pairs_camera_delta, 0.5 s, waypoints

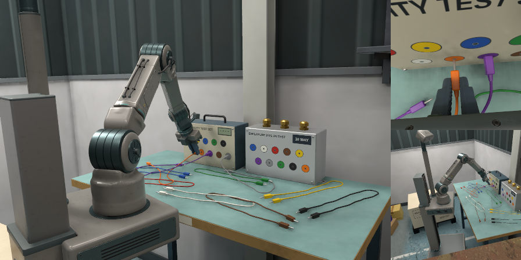R 2 100 1555, 33 77 54, 78 9 -61, 11. Base. Camera 450, -4 -98 -18

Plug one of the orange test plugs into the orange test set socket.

position x=+6 y=+0 z=+7 rotation rx=+0.0 ry=+0.0 rz=+0.0 grip=-11
